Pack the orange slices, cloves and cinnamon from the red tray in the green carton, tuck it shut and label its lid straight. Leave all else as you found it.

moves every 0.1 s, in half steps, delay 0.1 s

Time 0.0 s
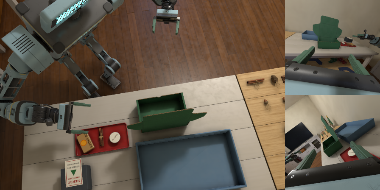C569 R431732316599508491489535407110e307752342 L520733430486506401401503515110e484754543

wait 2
L504500499500498498500
L511502496499496492500
L519502495498494487500
L527502495499490484500
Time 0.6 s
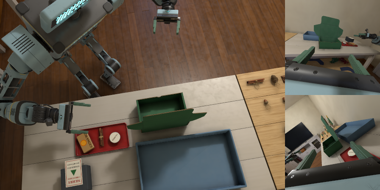C569 R431732316599508491489535407110e307752342 L522733430488507401401507513110e484754542

L534502492500488478500
L541502489499486471500
L548502490500484467500
L554498492499482461500
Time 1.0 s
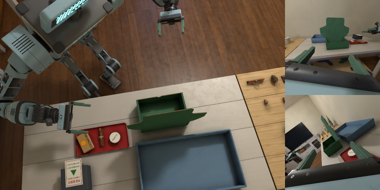C569 R431732316599508491489535407110e307752342 L529734428498507400403525503110e486754541

L559496490500480457500
L565492489501476451500
L570488492501476447500e518506481
L572482495502474442500e518508479
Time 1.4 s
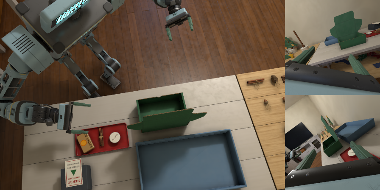C569 R431732316599508491489535407110e307752342 L543732426516505401418556489110e489755538

L574476497505472438500e520504481
L572468497506470432500
L571462499509470428500
L567454502510470423500
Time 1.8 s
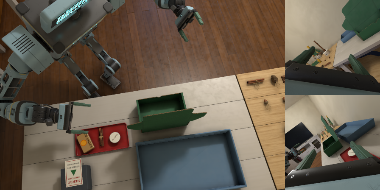C569 R431732316599508491489535407110e307752342 L558727425537495407457588478110e493756534

L562446503511468419500
L554440504513466417500
L544434502516464413500
L533430500516464411500
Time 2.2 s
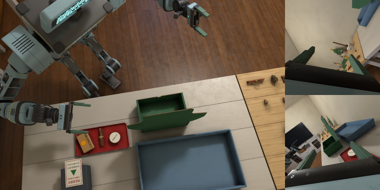C569 R431732316599508491489535407110e307752342 L571714425549476417521596484110e499755529

L520426500517464408500
L507424497519464406500
L494426491519462404500
L482430487520462402500
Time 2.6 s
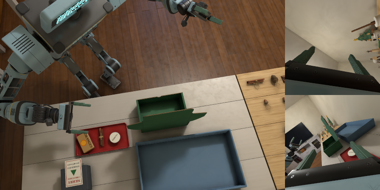C569 R431732316599508491489535407110e307752342 L575698424545451425580560509110e505753524

L471438482520464400500
L459444478521464398500e525482476
L450458473518466400500e523486474
L445470466518468400500
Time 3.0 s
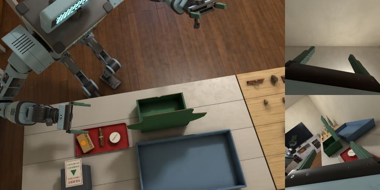C569 R431732316599508491489535407110e307752342 L569686421525436427593496536110e511749518

L444484463519470398500
L444498463517472397500
L446514464516476399500
L450526462516480401500
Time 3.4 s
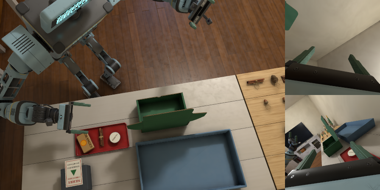C569 R431732316599508491489535407110e307752342 L555683412489440420546426549110e516744513

L457538466517482404500
L467548470517486408500
L476556475518490410500
L486562479520494412500
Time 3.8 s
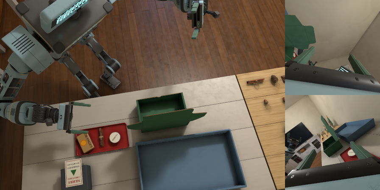C569 R431732316599508491489535407110e307752342 L546692405466467412478412541110e520739510

L496566487521498418500
L505566495520502424500
L514566501521504429500
L521564508522504435500
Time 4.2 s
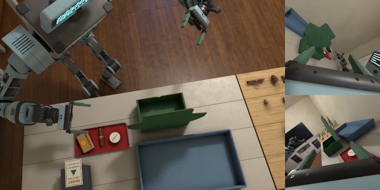C569 R431732316599508491489535407110e307752342 L546706403457504410430435530110e522734507

L526558513523506439500e509470497
L529554519524508445500
L531548522523508451500
L530542524522508457500
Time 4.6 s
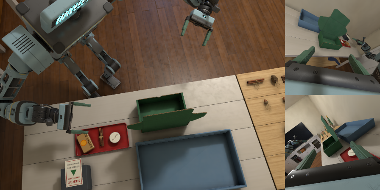C569 R431732316599508491489535407110e307752342 L552718406462537415409467526110e524728506

L530536526521508461500
L530532528520506467500
L528526525517506473500
L524520525514506478500
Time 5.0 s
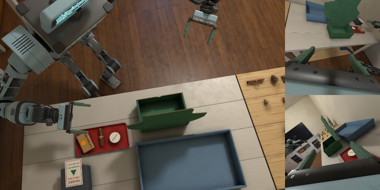C569 R431732316599508491489535407110e307752342 L558726411471558424405489528110e525725505

L519516520513504482500
L515512517511504486500
L510508512508504489500
L507506507505502495500
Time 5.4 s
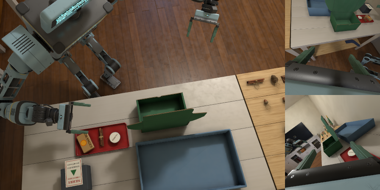C569 R431732316599508491489535407110e307752342 L563729416477568430405499531110e526723505

L504502503502500498500
hold
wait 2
B500501499
B501504497
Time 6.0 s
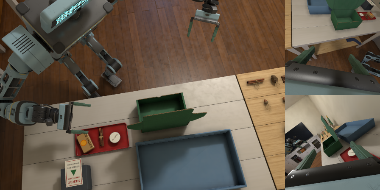C569 R431732316599508491489535407110e307752342 L563730416477569432405500531110e526722505

B502507494
B503510490
B504513487
B504517485
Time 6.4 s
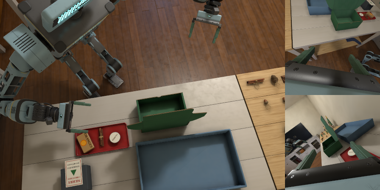C569 R431732316599508489487535407110e307752345 L565730414476569432406500533110e529722504

B505520482
B506522480
B507525477
B508527475
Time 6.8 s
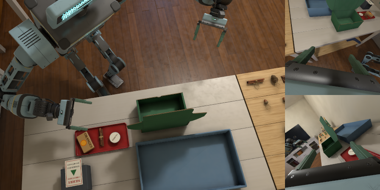C569 R431732319598508484483535408110e309752353 L570730410473569433407500538110e539722500

B509530472
B509532471
B510533469
B510535468
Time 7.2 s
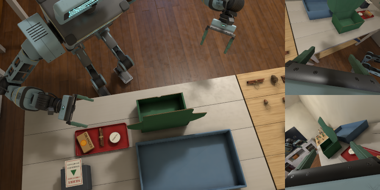C569 R432732322597508476475535410110e313752367 L577730401467569436411500545110e554722494

B510536466
B511537465
B512538464
B512539464
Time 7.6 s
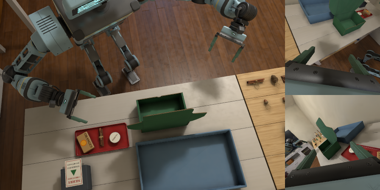C569 R432732327594507465465535413110e319752383 L586729389460569440417500555110e572722485

B511540464
B511539464
B511539464
B511538464
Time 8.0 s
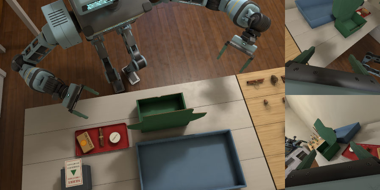C569 R434732331589508455456535418110e327752399 L594730376454569445423500564110e590722474

B511537465
B511536466
B510535468
B510534469
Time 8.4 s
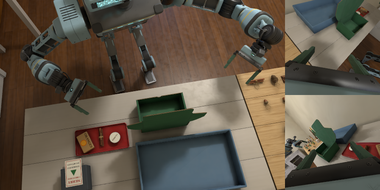C569 R436732335584508446447535423110e337752414 L600730363448569450430500572110e606722460

B509532471
B508529473
B508527475
B507525477
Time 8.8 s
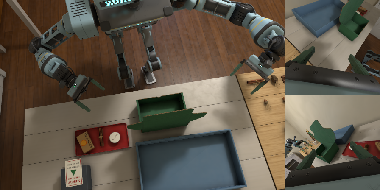C569 R438732338580508440442535427110e346752426 L603730353445569454436500577110e618722448

B506522480
B505519482
B505516485
B504513488
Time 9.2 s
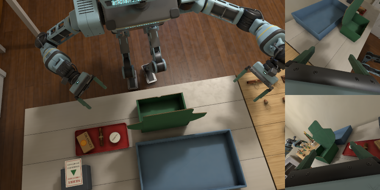C569 R439732340575508435437535431110e353752434 L606730344442569458441500581110e626722438

B503510491
B501506494
B500503497
hold
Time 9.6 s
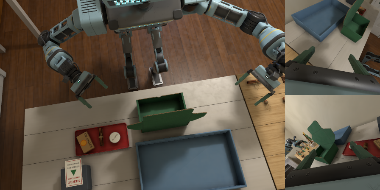C569 R440732341574508433435535433110e357752437 L606730341441569459443500582110e630722434

hold
R498500498
R494502487503502507500
R489506474507502516500
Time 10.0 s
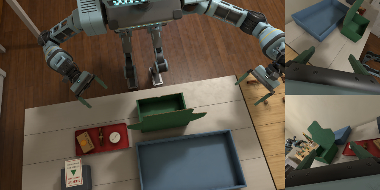C569 R440732341574508433435535433110e357752437 L606730341441569459443500582110e630722434

R481512458512504525500
R473516446515506529496
R472516444517506531500
R473518448515504529500
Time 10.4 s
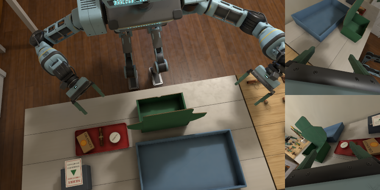C569 R435735331568528432427528438106e353742429 L606730341441569459443500582110e630722434

R471522448513506527496e501458451
R469526446513506527500e517508450
R470530444515506529493e529530442
R467540437515504531500
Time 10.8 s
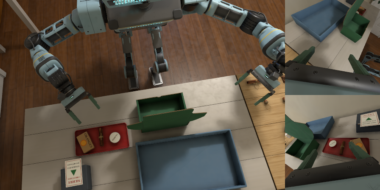C569 R429740319558548434420519443096e353733418 L606730341441569459443500582110e630722434

R464548430517506531491
R462556428517506531500
R465558433513506529496
R473546448510504522500
